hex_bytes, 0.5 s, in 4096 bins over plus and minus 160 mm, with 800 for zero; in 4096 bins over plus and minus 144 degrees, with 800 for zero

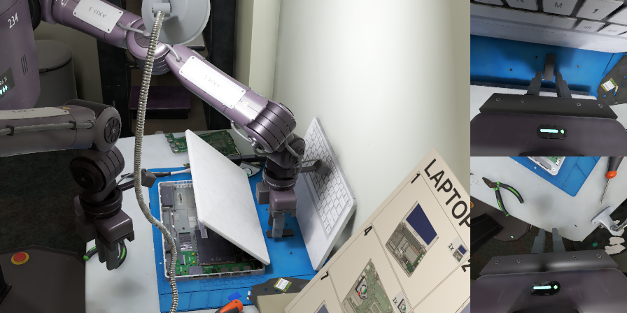R -195 797 770, 0 100 0, 68 0 -73, 14. L 120 888 967, 0 100 0, 17 0 -98, 28. Base. Camera 916, 2 59 81, 100 -4 0

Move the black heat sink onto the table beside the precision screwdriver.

800800800800800800DF67FA80387E800800800BED800800800
